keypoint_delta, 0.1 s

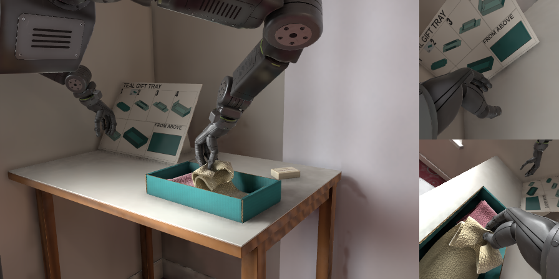R -3 259 921, 11 99 -9, -76 14 64, 1, tips 14 39 102, 18 52 106, 5 52 106, -10 45 102, -23 46 92. L -356 229 1248, -4 100 -7, -50 -9 -86, 43, tips 12 -12 105, 18 -67 105, 3 -68 105, -11 -68 102, -24 -69 92. Base. Camera 1082, 0 20 98, 100 1 0

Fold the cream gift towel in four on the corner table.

R495504506502498498509498492t505534474i498473487m500485493r500499500l500500500 L500500500498500496502500504t500500500i500500500m500500500r500500500l500500500 B500500500
